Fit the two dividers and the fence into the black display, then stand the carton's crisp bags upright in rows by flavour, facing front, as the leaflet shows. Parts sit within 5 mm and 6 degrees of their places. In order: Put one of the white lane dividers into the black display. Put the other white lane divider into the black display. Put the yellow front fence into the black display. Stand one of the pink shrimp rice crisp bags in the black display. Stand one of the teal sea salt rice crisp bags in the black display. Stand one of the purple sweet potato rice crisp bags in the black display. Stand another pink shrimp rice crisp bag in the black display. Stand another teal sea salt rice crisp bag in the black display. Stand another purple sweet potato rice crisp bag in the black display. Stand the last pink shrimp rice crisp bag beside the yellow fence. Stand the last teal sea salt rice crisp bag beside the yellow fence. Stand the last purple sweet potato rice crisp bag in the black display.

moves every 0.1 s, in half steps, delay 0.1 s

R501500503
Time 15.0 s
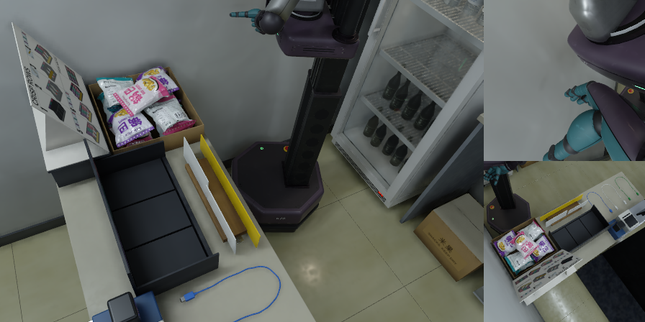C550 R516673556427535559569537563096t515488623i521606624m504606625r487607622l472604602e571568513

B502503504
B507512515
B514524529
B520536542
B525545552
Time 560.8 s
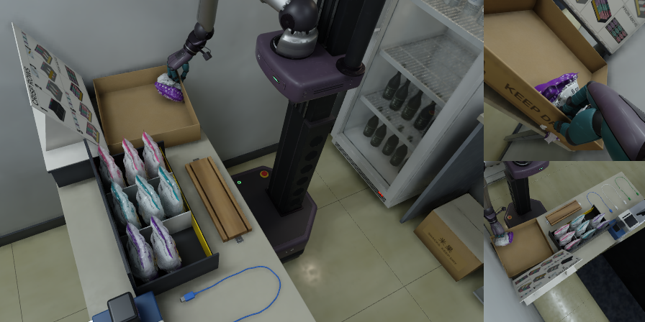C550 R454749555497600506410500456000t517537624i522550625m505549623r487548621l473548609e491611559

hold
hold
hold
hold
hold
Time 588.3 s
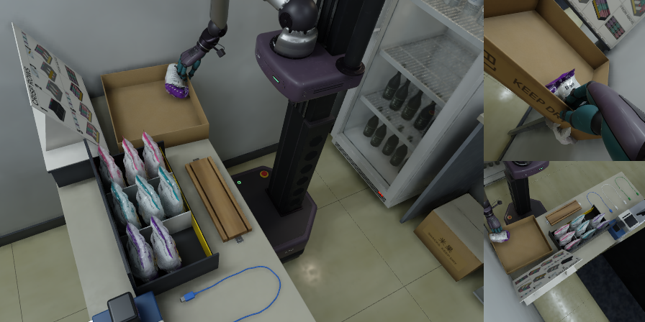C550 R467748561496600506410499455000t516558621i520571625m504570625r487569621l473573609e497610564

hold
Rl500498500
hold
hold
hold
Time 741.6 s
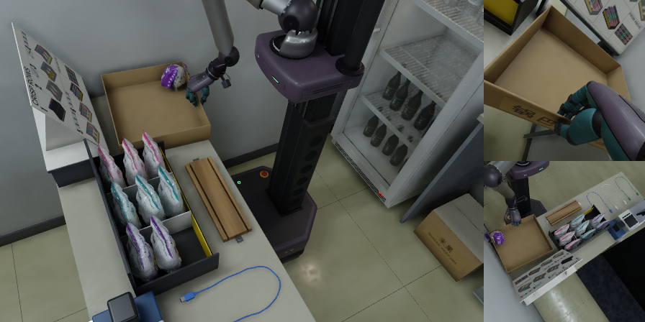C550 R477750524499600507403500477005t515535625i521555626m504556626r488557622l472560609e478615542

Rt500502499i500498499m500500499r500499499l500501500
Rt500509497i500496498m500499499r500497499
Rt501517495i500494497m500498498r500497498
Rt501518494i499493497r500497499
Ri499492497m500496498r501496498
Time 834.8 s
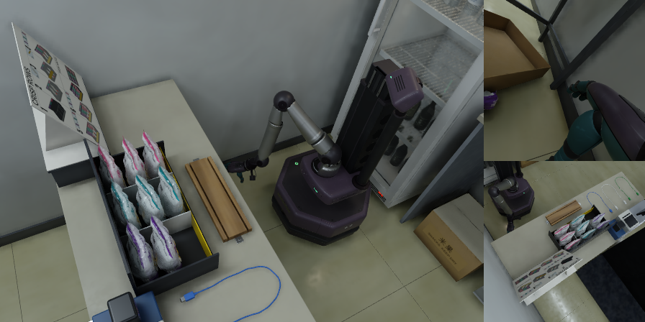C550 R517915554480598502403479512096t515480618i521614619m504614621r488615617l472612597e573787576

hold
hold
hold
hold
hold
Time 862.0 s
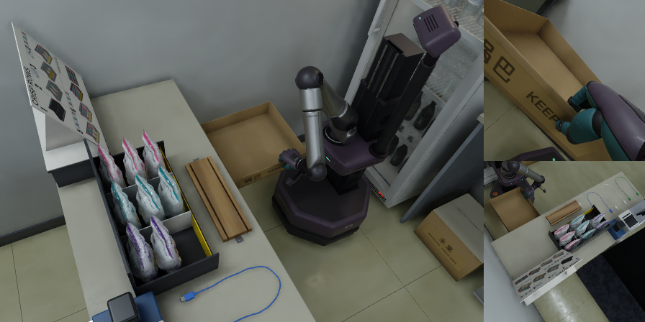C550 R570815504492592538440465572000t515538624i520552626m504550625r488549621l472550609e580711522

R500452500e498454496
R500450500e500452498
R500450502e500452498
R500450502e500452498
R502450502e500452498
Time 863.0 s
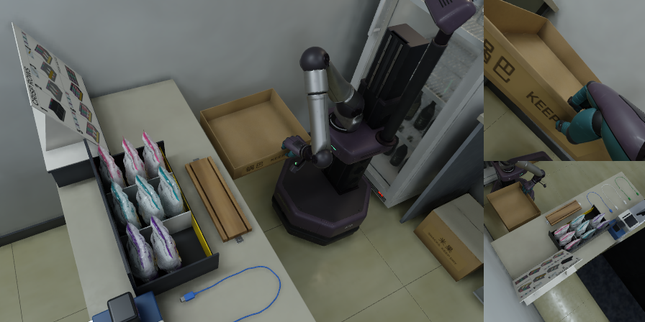C550 R570794504492592538440465572000t515538624i520552626m504550625r488549621l472550609e580690523

R500450502e498452496
R500450502e498452496
R500452502e496454496
R502458502m501494497l502498500e493458492
R502466500e493466492
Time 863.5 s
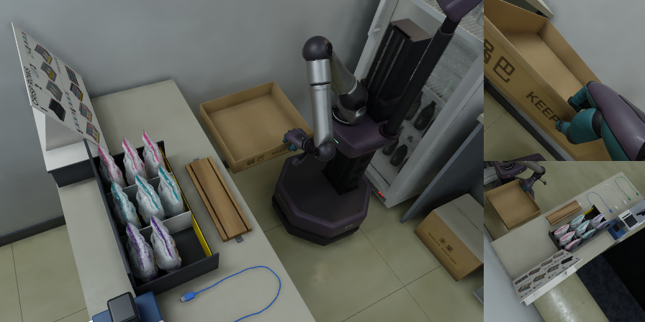C550 R570784504492592538440465572000t515538624i520552626m504550625r488549621l472550609e579680522

R502474500e495474492
R500482502e498484496
Re498492498
hold
hold
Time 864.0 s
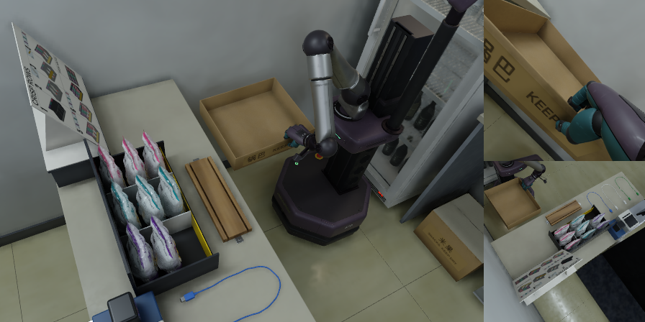C550 R570779504492592538440465572000t515538624i520552626m505550625r488549621l472550609e578675522

hold
R500494502
R500488502e502490498
R500478502e502480496
R502468500e500470496
R502458500e500462496
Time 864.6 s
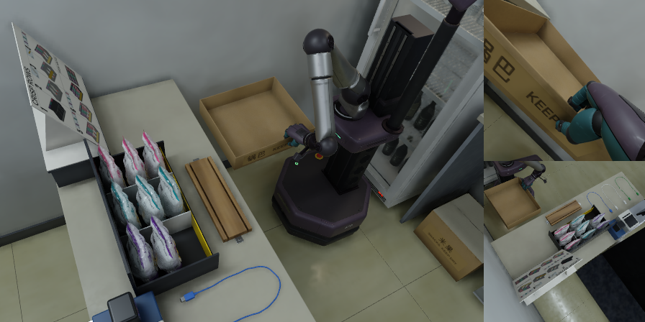C550 R570778504492592538440465572000t515538624i520552626m505550625r488549621l472550609e579673522

R502450502e502454500
R500440502e506446504
R500440502e506446504
R500444502e504448500
R502450502e500452498
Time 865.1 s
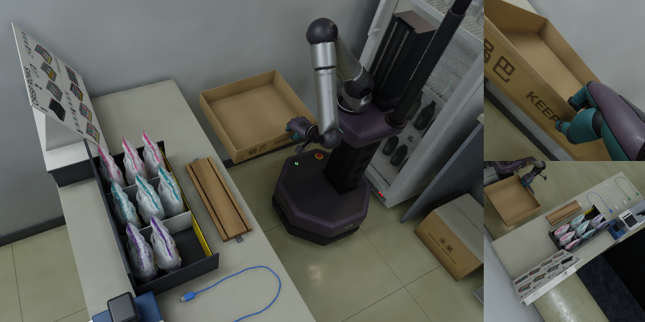C550 R570767504492592538440465572000t515538624i520552626m505550625r488549621l472550609e580663523

R502454502t501535481r501496498l501497499e498454496
R502452502e500454498
R500454502e498456496
R500450502e500452498
R500450502e498452496
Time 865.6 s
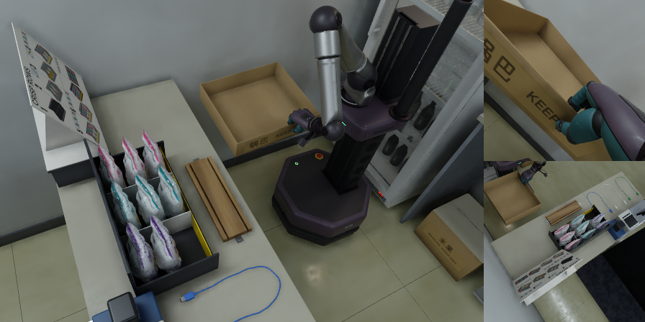C550 R570757504492592538440465572000t515538624i520552626m505550625r488549621l472549609e580653523

R502446502e500450498
R502450502e498452496
R502448502e500450498
R500450502e500450498
R500452502e498452496
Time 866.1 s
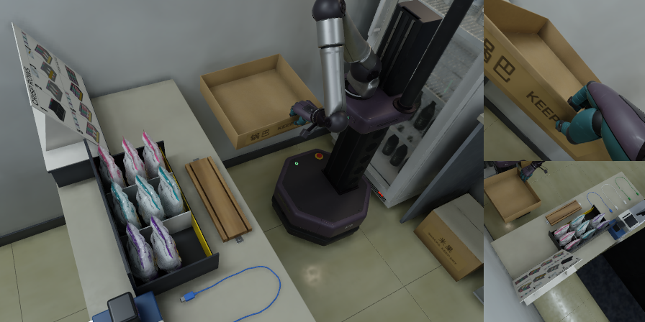C550 R570747504492592538440465572000t515538624i520552626m505550625r488549621l472549609e580642523

R500450502e500452498
R502452502i498475487r501497498l502497499e498454498
R502450502e500454498
R502452504e500454498
R500454502e498454496
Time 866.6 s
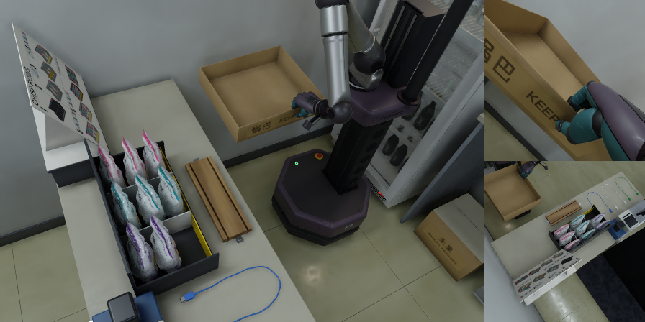C550 R570736504492592537440465572000t515538624i521552626m505550625r488549621l472549610e580632523

R500452502r500498499l503497498e500452496
R500450502e498452496
R502448502e500450498
R502450502e498452498
R502450502e500454498
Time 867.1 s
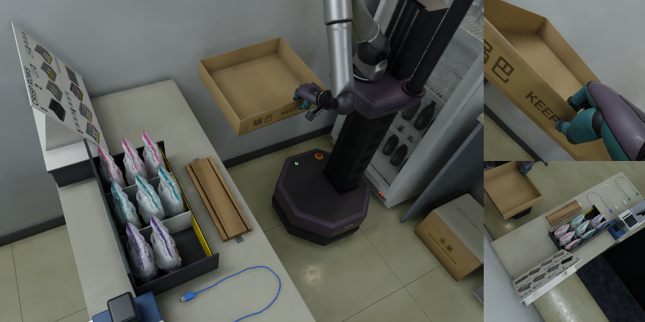C550 R570726504492592538440465572000t515538624i521552626m505550625r488550621l473550609e580622522

R500452502e500454498
R500452504e500454498
R500452504e500452498
R502452504e498454496
R502450502e498452496
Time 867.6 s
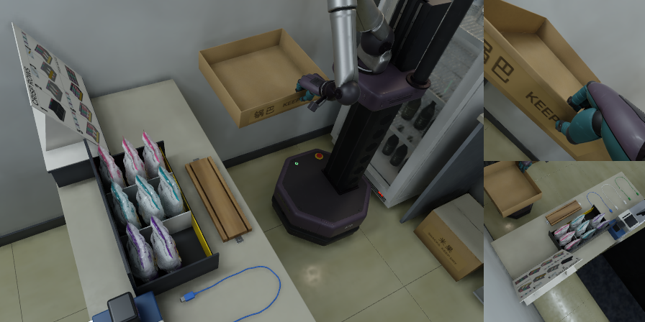C550 R570716504492592538440465572000t515538624i521552626m505550625r488550621l473550609e580612523

R502450502e498452496
R500452502e498454496
R500460502e493460492
R500470502e491468493
R502480502e493480492
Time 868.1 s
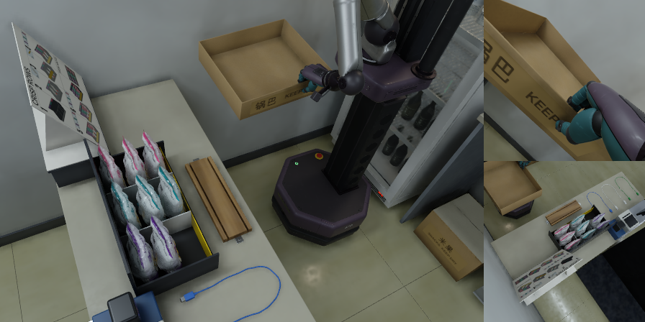C550 R570706504492592538440465572000t515538624i521552626m505550625r488550621l473550609e579602522

hold
hold
Rl501497499
hold
hold
R486508523502486502500
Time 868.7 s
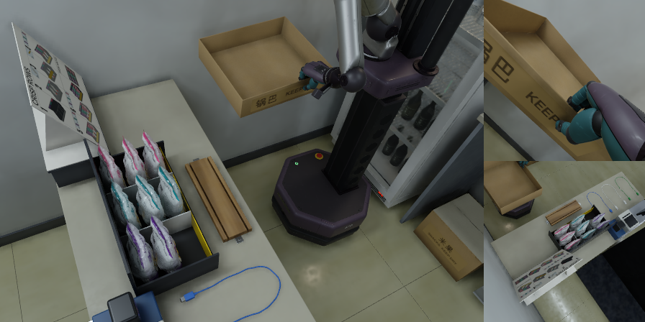C550 R570704504492592538440465572000t515538624i521552626m505550625r488550621l472550609e578600522

R471520542502470502500
R460528559500458500500
R458530563500454500500
R458530565500454500500
R458530565500452500500
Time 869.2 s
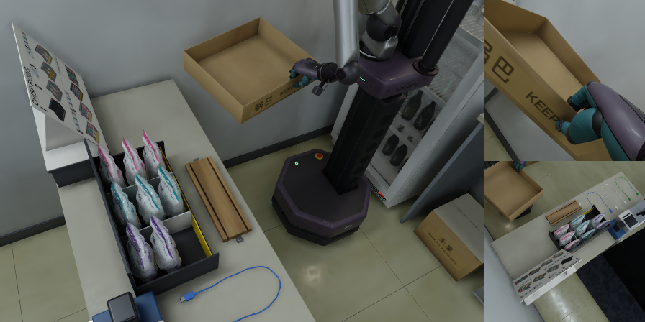C550 R563709513484592535425466556000t515538624i521552626m505550625r488550621l472550609e579598527

R456530565500452500500
R452532565498452502500t502535482l502496498e492498561
R450532566498452502500e487504567
R447534568498452500500e487508577
R441536568500454500500
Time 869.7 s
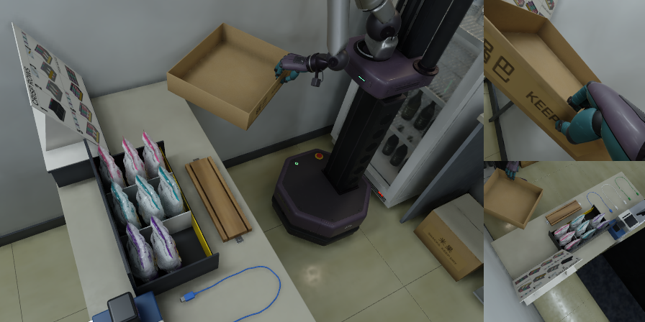C550 R552717526474593526409467527000t515538624i521552626m505550625r488550621l473549609e578597539

R435538571500454502500
R427540571500452502500
R419540574498452502500e497524608
R411542578498452502500e502530614
R405544581500452502500e504538616
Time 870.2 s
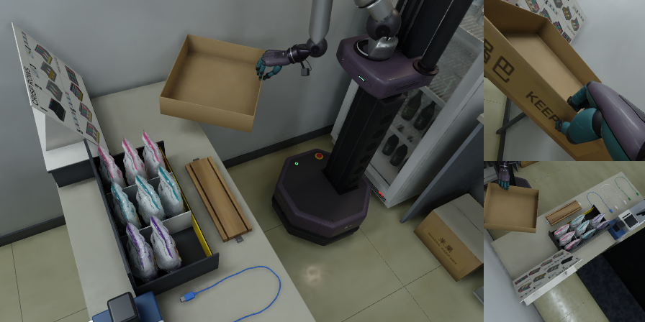C550 R536726540468594516405469494000t516538624i521552626m505550625r488550621l473549609e576600557

R401544581500452502500e506546610
R399544581500452502500
R397544579500454502500
R395544573500456502500
R392542558500462502500
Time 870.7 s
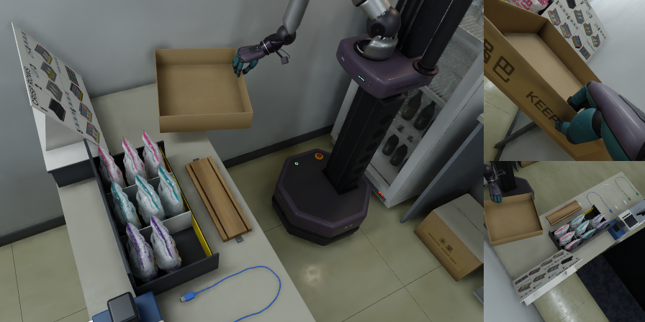C550 R514736556466594504413470461000t516538624i521552626m505550625r488550621l473549609e577610580

R390538538500468500500
R389532514500478502500
R391526494500486502500
R392522477498492502500
R395518467498494502500
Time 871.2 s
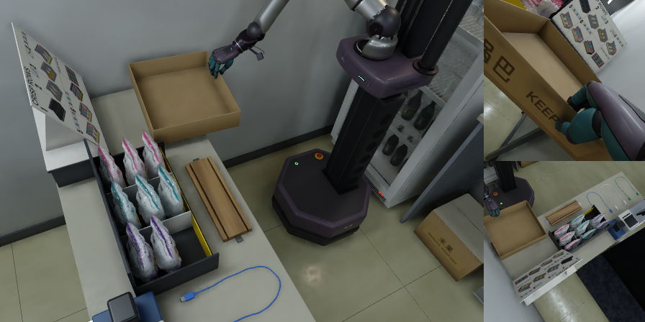C550 R491744561467594498422471445000t516538624i521552626m505550625r488550621l473549609e574627592

R397516461
R399516463498496504500
R413512466i497474486r500499500l503497499
R434510475498498502500
R461504485500498502500e478526475
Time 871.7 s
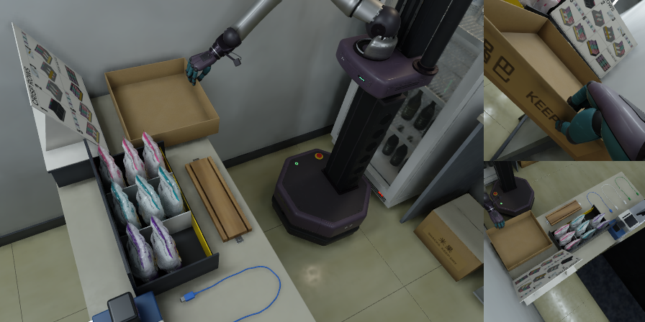C550 R470749554467594497424471442000t515538624i521552626m505550625r488550621l473550609e563639585

Rt502535481r500497499e489516491
hold
R500496500496500502500
hold
R502496498
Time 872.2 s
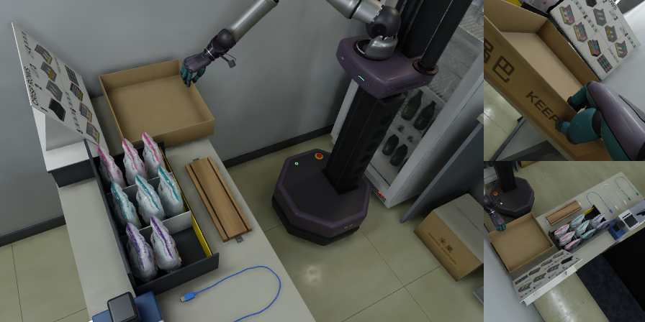C550 R466750553467594497424471442000t516538624i521552626m505550625r488549621l473550609e560642581

hold
hold
hold
R504496500496500502500
hold
hold
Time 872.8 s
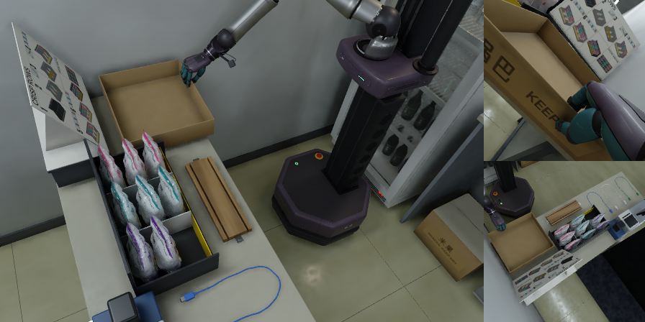C550 R466749553467594496424471442000t516538624i521552626m505550625r488549621l473550609e560642581

hold
R483500489
R464506478
R454512473500500500500
R458516475
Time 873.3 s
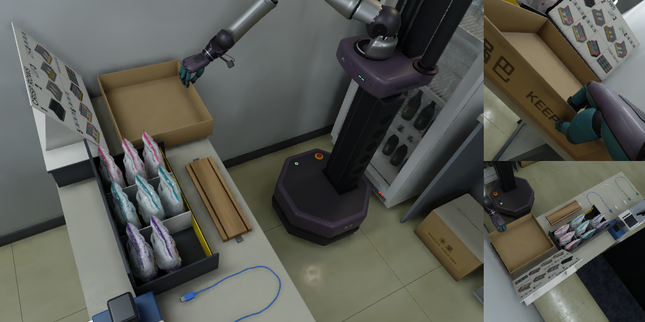C550 R463750551467594495424471442000t516538624i521552626m505550625r488549621l473550609e559644579

R473520484t502535482r501497499l501497498
R485522493
R496516498
hold
hold
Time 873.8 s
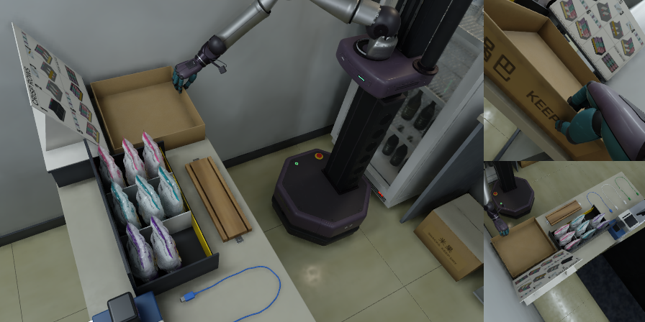C550 R457755548468595496424472442000t516538624i521552626m505550625r488549621l472550609e555650572

hold
R500500500502500500500t500527488i498480491m500496498r500498499l502498499
Rt500510497i499493497m500498499r500499500l501499500
Rt500499500i500501500m500501500r500501500l500501500
R502500500t500497500i500503500m500503500r500503500
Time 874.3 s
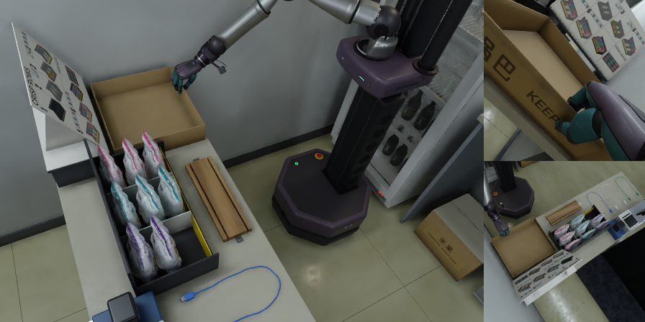C550 R457755548469595496423472442000t516538624i521552626m505550625r488549622l473550609e554650571

Rt500495500i500506500m500505500r500505500l500505500
Rt499484500i500518499m500518500r500521501l500525500
Rt499473499i500522499m500521500r500524500l500527500
Rt499482500i500520500m500516500r500519500l500525500
Rt500491500i500512500m499513500r500510499
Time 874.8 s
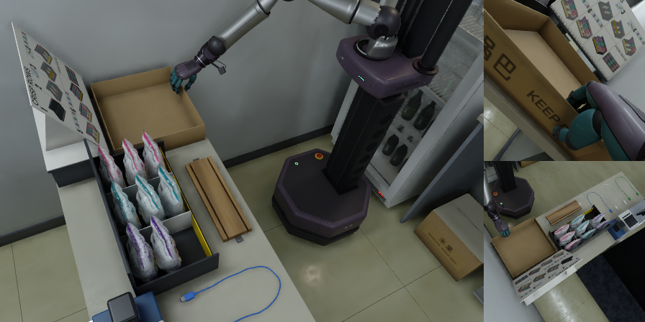C550 R457755548468595496424472442029t515523624i521568625m505566625r488567622l472570610e554650571

Ri500505500r500507500l500505500
Rt500501500
hold
hold
hold
R506468502t500499500i500501500m500501500r499501500l500501500e507478510
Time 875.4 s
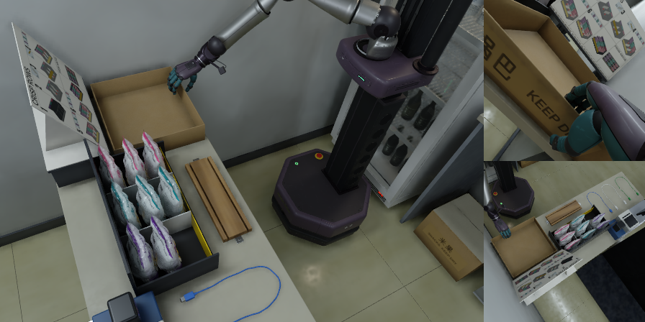C550 R457755548468595496424472442050t515514624i521579625m504579625r488580622l472582609e554650572

R508440501t500498500i500502500m500502500r499502500l500502500e513450507
R514414503
R520410501498502502500m500502500
R536426501498508502500i500501500
R552446498498512502500
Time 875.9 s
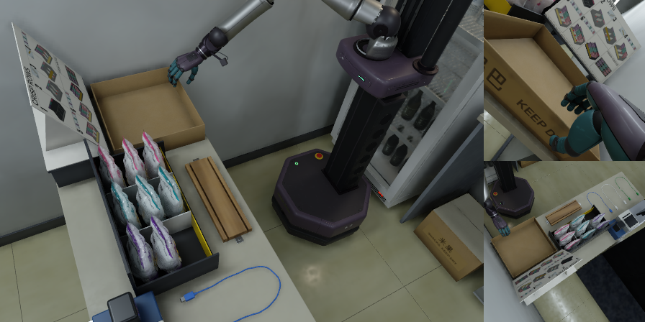C550 R459744549468595496424472442054t515512624i521581625m504581625r487582622l472584609e557640573

R566460493498514502500
R575472489498514502500e533438510
R581480488500516504500e515424455
R583486488500518504500e507422425
R592486492500524506500e508426419
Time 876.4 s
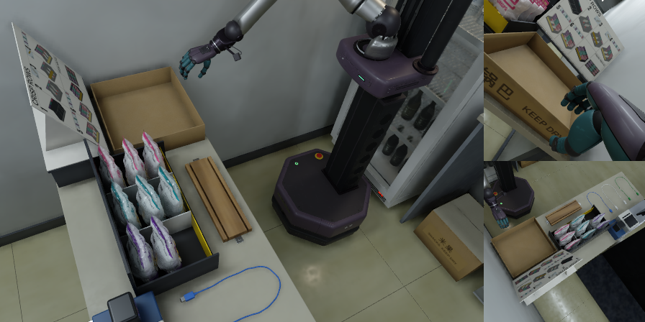C550 R472735547465594498419469450054t515512624i521582625m504582625r487582622l472584609e565626578

R608484493498528506500e515430425
R622486490499532508500e515438423
R629490483499536508500
R626500473499538508500
R624508463499542510500t500499500m500501500r500501500l500501500
